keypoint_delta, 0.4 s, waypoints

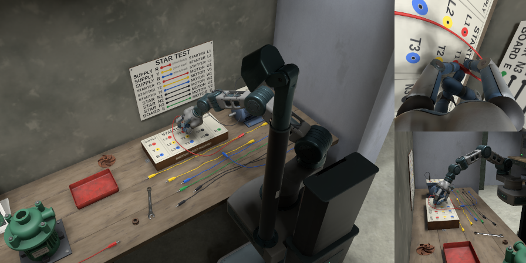R -140 1149 1318, -46 82 34, -2 -39 92, 0, tips 0 -15 158, 24 0 160, 0 -23 99, 1 0 146. Base. Camera 2006, -4 67 74, 100 7 0

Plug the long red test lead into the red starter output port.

R524486486500495515501493514t500502499i483500492m500500500r507500495 B500500500
